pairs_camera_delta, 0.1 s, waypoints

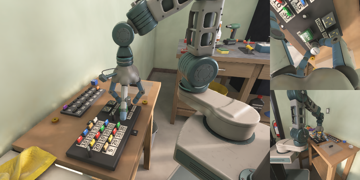R -32 42 585, 2 86 51, 6 -51 86, 160, tips 0 -126 136, 31 0 157, 0 127 135, -31 0 157. Base. Camera 387, -2 -87 -50

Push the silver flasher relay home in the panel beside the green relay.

position x=+0 y=-24 z=-14 thumb thumb_x=+0 thumb_y=+0 thumb_z=+0 index index_x=+1 index_y=+0 index_z=-1 middle middle_x=+0 middle_y=+0 middle_z=+0 ring ring_x=+0 ring_y=+0 ring_z=+0 | base forward=+1 left=+0 turn_left=+0.1
